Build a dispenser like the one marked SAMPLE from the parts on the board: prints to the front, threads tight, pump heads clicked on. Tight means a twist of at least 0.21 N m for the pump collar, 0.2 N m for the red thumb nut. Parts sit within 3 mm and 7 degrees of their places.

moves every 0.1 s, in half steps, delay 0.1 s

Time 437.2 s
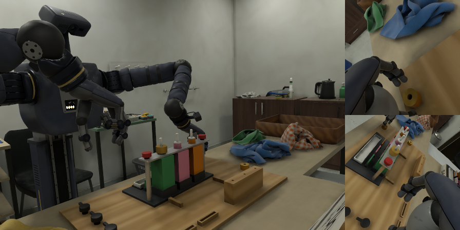C508 R461527381500600499573500569050t515514624i523579626m506579625r490541566l479539559e369489374 L521572499500600500426500432050t515485624i523421625m506421625r490460566l479461560e511486551

L500518502t500496500i500505500m500504500e502524500
L500512502t500496500i500505500m500504500e502522506
L500506500t500496500i500505500m500504500
Lt500496500i500505500m500504500
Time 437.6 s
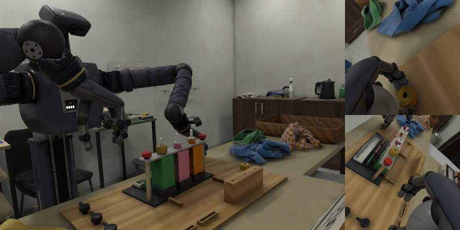C508 R461527381500600499573500568050t515514624i523579626m506579625r490541566l479539559e369489374 L521576499500600500426500432038t515480625i523428625m506426625r490460566l479461560e512490551

Lt500496500i500505500m500504500
Lt500495500i500505500m500504501
Lt499500500i501500500m500504501
Li500499500m500505500
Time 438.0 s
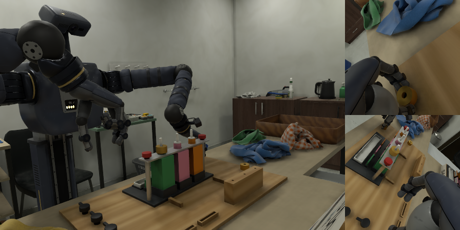C508 R461527381500600499573500568050t515514624i523579626m506579625r490541566l479539559e369489374 L521577499500600500426500432030t515477625i523433626m506431625r490460566l479461560e512491551

Lm500506500
Lt501489498i499506499m500504498
Lt502476493i499512497m500507496r500500498l500500498
Lt502474493i499512497m500508496r500500497l501500497
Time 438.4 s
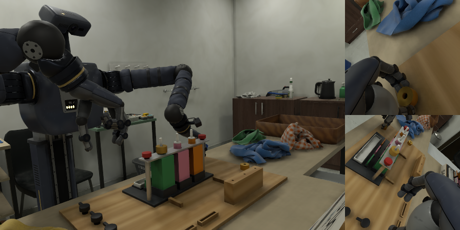C508 R461527381500600499573500568050t515514624i523579626m506579625r490541566l479539559e369489374 L521577499500600500426500432029t515478625i524432626m506435626r490460566l479461560e512491551

Lt503473491i498513496m499511495r500500497
Lt504472491i498515495m499512495r500500497l501499497
L500498500r500500497
L500488500r500500497l500500498
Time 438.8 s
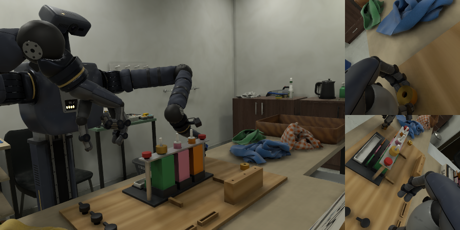C508 R461527381500600499573500568050t515514624i523579626m506579625r490541566l479539559e369489374 L521577499500600500426500432024t514474624i524434626m506435625r490460562l479461556e512491551

L500476500r500500497l500500498
L498460494
L496446488500498498500r500499498l500499498
L494428474
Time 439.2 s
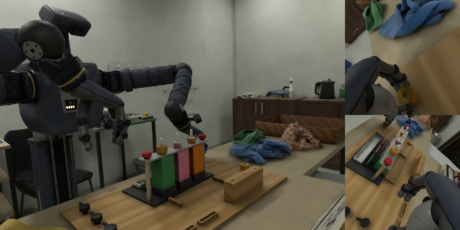C508 R461527381500600499573500568050t515514624i523579626m506579625r490541566l479539559e369489374 L521573499500600500426500432024t514474624i524434625m506435625r490460559l479460554e511489552

L492416462500498500500e494456476
L491414450500496500500r500499499l500499499
L491416442500496498500
L489422436i497515495r499499499l500499499e489454446
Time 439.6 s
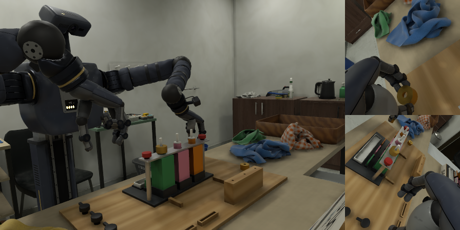C508 R461527381500600499573501568050t515514624i523579626m506579625r490541566l479539559e369489374 L520555491501600500428500431024t514474624i524434625m506435625r490459557l478459552e510481548

L487426432498498498500r499499499e479436438
L487432428e469428428
R498500500 L485436424500498500500e467442428
L485442418500496500500t504471489i498516495m500512495r500499500e461448422
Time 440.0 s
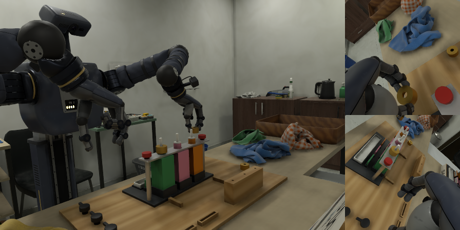C508 R461527381500600499573501568050t515514624i523579626m506579625r490541566l479539559e369489374 L517539476502600499429501430024t515474624i523434625m506435625r490458556l478458551e506468535

L485452416498496498500t505467487i498518494m500514494e461464422
L487472424t505464485i498520493m499516493e471488430
L489494438t505463483i497521492m499517492e481506442
L492510462
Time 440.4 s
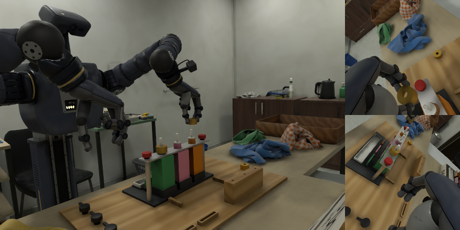C508 R461527381500600499573500568050t515514624i523579626m506579625r490541566l479539559e369489374 L514530459503600499431501428024t515473624i524434626m506435625r490457556l478458551e498461519

L498518484t505463484
L500514496t505466486i497520493m499515493
Lt504474491i498516495m499512496r500499499
hold
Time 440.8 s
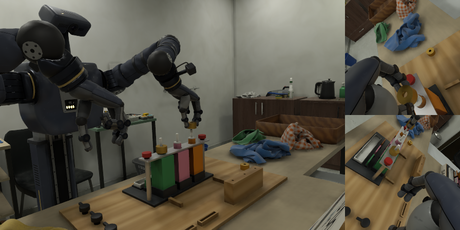C508 R461527381500600499573500568050t515514624i523579626m506579625r490541566l479539559e369489374 L513532454503600498431501428024t515473624i524434625m506435625r490457556l478458551e497463513

Lm500511496
L500500502
L500506502500498498500
L498512502500498496500
